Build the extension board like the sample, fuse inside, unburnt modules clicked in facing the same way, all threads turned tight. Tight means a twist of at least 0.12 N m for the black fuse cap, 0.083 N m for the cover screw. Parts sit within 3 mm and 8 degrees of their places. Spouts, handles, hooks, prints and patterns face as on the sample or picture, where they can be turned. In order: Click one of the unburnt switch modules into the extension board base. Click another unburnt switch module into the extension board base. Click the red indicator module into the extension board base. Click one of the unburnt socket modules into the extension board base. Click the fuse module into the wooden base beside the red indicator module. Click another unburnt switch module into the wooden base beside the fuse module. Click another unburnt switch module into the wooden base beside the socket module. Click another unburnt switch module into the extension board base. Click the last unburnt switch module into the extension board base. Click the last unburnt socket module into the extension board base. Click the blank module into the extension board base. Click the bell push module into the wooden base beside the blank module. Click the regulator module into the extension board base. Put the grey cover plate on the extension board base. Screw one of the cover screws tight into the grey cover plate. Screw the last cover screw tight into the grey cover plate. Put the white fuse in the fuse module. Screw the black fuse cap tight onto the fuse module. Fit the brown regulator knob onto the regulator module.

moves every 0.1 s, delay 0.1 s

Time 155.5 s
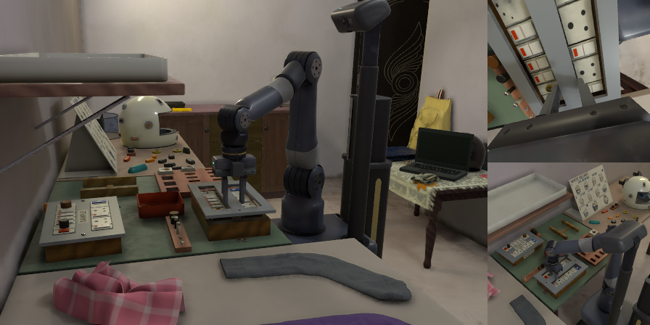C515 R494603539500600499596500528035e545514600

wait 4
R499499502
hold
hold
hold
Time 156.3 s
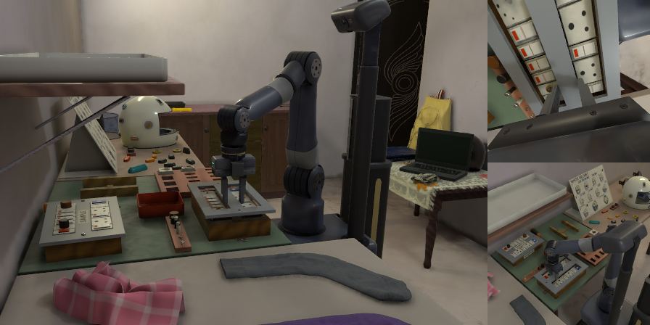C515 R494603540500600500596500528035e545514600

R500501501502500500500
R499503502
R499504502
R500503502
R500502501
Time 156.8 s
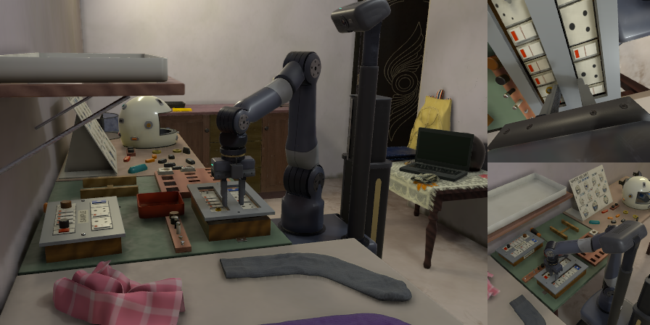C515 R493605540501600501596499528035e544514599

R500502501
R500502501
R500502501
R500502501
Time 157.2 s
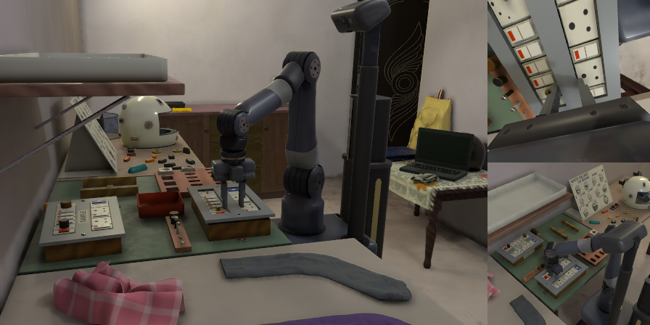C515 R494606540501600501596499528035e543514598

R500501501
R500501501
R500501501501499500500
hold
hold
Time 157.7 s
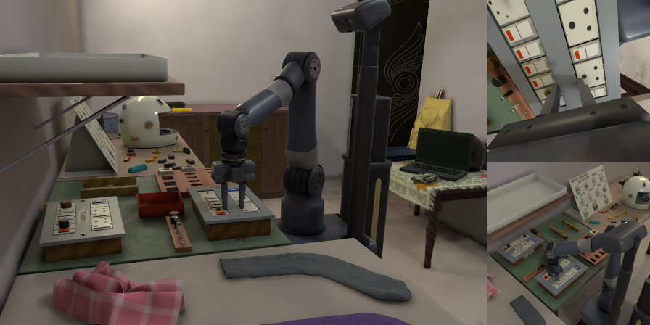C515 R494607540500600500596500528035e543514598

R500502501500500500510
R500502501500500500506
hold
hold
R501501501501499499500
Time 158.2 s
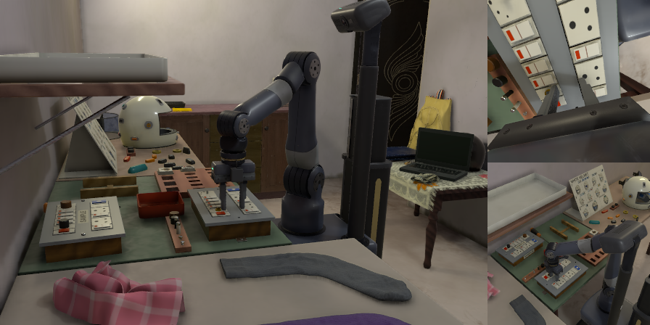C515 R493607540500600500596500528041e543514598

R500500501
R500499501
hold
hold
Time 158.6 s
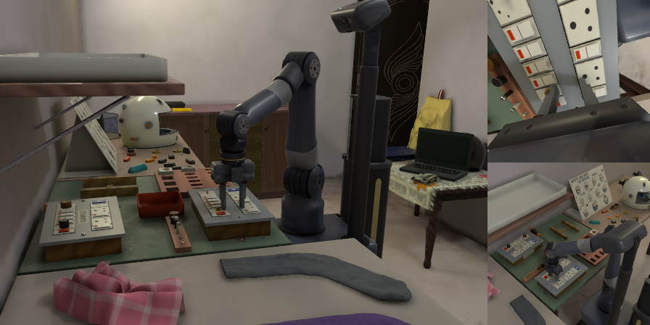C515 R493607540501600501596499528041e543514598

hold
R499494500500500500483
R496490498
R488490490
R478494482
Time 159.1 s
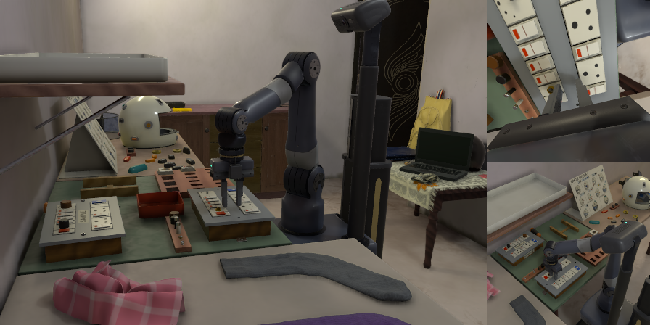C515 R491604538501600501596499528024e542514597

R468499473
R463503469499500501500
R461506467
R461506467
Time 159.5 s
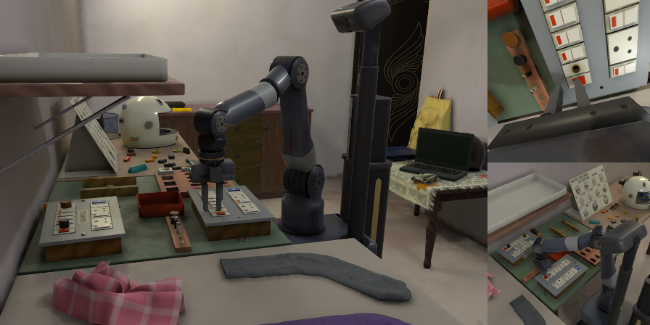C515 R476604525500600500596499529024e530519584

R462508469
R467510473
R479513482
R489516491
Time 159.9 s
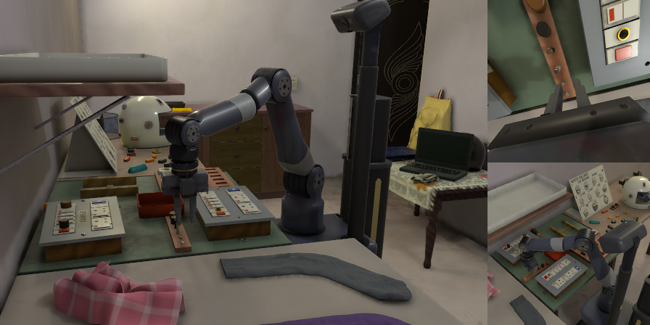C515 R462609513501600501596499529024e518527572

R496514498
R499510500
R501504501
hold
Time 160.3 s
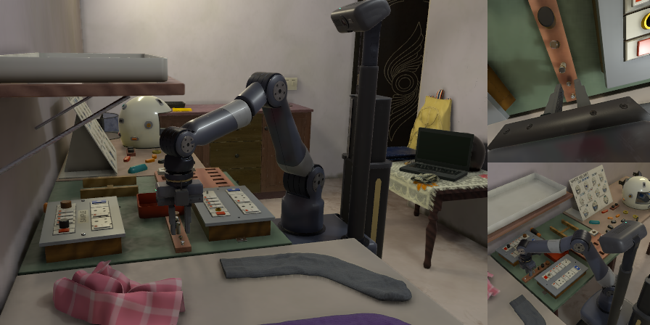C515 R461614512500600500596500529024e516528570

hold
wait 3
R500503501
R500506501
R500506500
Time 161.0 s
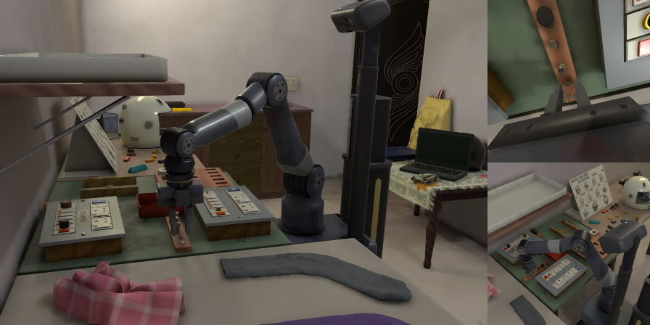C515 R461615512500600500596500529024e516529570

R500504501
R500502501
hold
R500500501499501500476
